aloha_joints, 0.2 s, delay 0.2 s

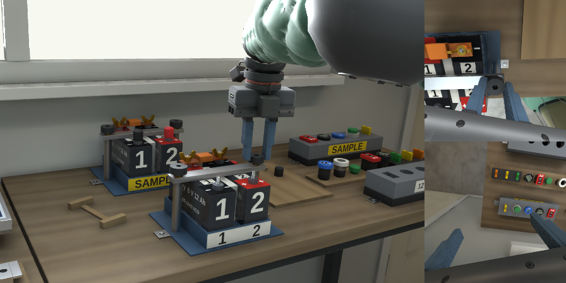R joints 119 59 -99 114 -70 99 -124, 661 -301 343, 0 0 -100, 0 100 0, 110. L joints 109 59 -111 114 97 -82 -163, 707 320 129, 0 0 -100, -58 -81 0, 28. Torso joints 571. Base. Camera 250 1045 400, 59 -76 -29, -78 -63 6
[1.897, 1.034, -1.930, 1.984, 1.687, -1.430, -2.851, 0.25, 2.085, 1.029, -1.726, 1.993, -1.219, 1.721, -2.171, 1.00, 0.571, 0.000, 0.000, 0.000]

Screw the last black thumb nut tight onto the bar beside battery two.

[1.891, 1.034, -1.924, 1.983, 1.685, -1.432, -2.914, 0.00, 2.084, 1.028, -1.726, 1.992, -1.219, 1.721, -2.172, 1.00, 0.571, 0.000, 0.000, 0.000]
